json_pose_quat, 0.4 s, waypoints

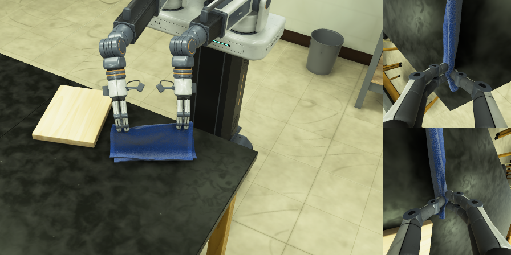R 772 67 98, 42 40 -82, 70 43 57, 0, tips 0 -12 146, 12 5 149, -12 5 146. L 663 220 97, 44 28 -85, -72 -45 -52, 0, tips 0 12 145, 12 -5 147, -12 -5 147. Camera 1743 721 1106, -70 -30 -65, -45 89 7
{"right": {"position": [0.772, 0.067, 0.098], "rotation": [0.096, 0.448, 0.841, 0.288], "gripper": 0.000, "thumb": [0.000, -0.012, 0.146], "index": [0.012, 0.005, 0.149], "middle": [-0.012, 0.005, 0.146]}, "left": {"position": [0.663, 0.220, 0.097], "rotation": [0.237, -0.841, 0.467, -0.131], "gripper": 0.000, "thumb": [0.000, 0.012, 0.145], "index": [0.012, -0.005, 0.147], "middle": [-0.012, -0.005, 0.147]}}

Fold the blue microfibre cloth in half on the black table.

{"right": {"position": [0.722, 0.036, 0.059], "rotation": [0.083, 0.450, 0.845, 0.278], "thumb": [0.000, 0.002, 0.139], "index": [0.012, -0.010, 0.142], "middle": [-0.012, -0.005, 0.142]}, "left": {"position": [0.615, 0.190, 0.059], "rotation": [0.236, -0.842, 0.468, -0.130], "thumb": [0.000, -0.001, 0.139], "index": [0.012, 0.006, 0.141], "middle": [-0.012, 0.007, 0.142]}}
